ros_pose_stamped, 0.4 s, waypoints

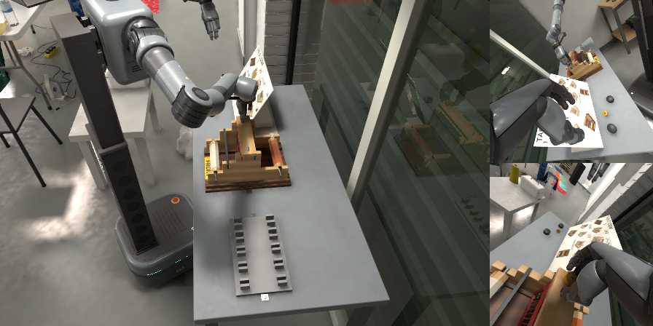R 390 -244 209, 1 -1 -100, 52 85 -1, 35, tips 17 21 123, 26 72 125, 6 72 124, -13 40 67. L 513 237 336, 7 -8 -99, 16 98 -7, 52, tips 17 -12 124, 27 -81 125, 6 -81 125, -13 -40 66. Base. Camera -241 -1259 1105, 38 60 -70, 85 -53 0
right_pose: {position: {x: 0.3896, y: -0.2443, z: 0.2092}, orientation: {x: 0.269, y: 0.963, z: -0.005, w: 0.004}}
right_gripper: {position: 0.0350}
right_thumb: {thumb_x: 0.0170, thumb_y: 0.0209, thumb_z: 0.1234}
right_index: {index_x: 0.0259, index_y: 0.0724, index_z: 0.1246}
right_middle: {middle_x: 0.0056, middle_y: 0.0723, middle_z: 0.1244}
right_ring: {ring_x: -0.0131, ring_y: 0.0404, ring_z: 0.0666}
left_pose: {position: {x: 0.5132, y: 0.2375, z: 0.3357}, orientation: {x: 0.078, y: 0.995, z: -0.038, w: 0.039}}
left_gripper: {position: 0.0521}
left_thumb: {thumb_x: 0.0168, thumb_y: -0.0124, thumb_z: 0.1236}
left_index: {index_x: 0.0267, index_y: -0.0812, index_z: 0.1247}
left_middle: {middle_x: 0.0056, middle_y: -0.0809, middle_z: 0.1247}
left_ring: {ring_x: -0.0131, ring_y: -0.0402, ring_z: 0.0662}
base: {forward: 0.0000, left: 0.0000, turn_left: 0.000}

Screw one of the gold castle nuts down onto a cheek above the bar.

right_pose: {position: {x: 0.3910, y: -0.2448, z: 0.2105}, orientation: {x: -0.117, y: 0.993, z: -0.003, w: 0.002}}
right_thumb: {thumb_x: 0.0166, thumb_y: 0.0215, thumb_z: 0.1235}
right_index: {index_x: 0.0264, index_y: 0.0724, index_z: 0.1246}
right_middle: {middle_x: 0.0056, middle_y: 0.0724, middle_z: 0.1245}
right_ring: {ring_x: -0.0131, ring_y: 0.0404, ring_z: 0.0667}
left_pose: {position: {x: 0.5127, y: 0.2377, z: 0.3357}, orientation: {x: 0.078, y: 0.995, z: -0.038, w: 0.039}}
left_gripper: {position: 0.0519}
left_thumb: {thumb_x: 0.0167, thumb_y: -0.0126, thumb_z: 0.1237}
left_index: {index_x: 0.0267, index_y: -0.0814, index_z: 0.1247}
left_middle: {middle_x: 0.0056, middle_y: -0.0808, middle_z: 0.1247}
left_ring: {ring_x: -0.0134, ring_y: -0.0402, ring_z: 0.0656}
base: {forward: -0.0002, left: 0.0000, turn_left: -0.001}
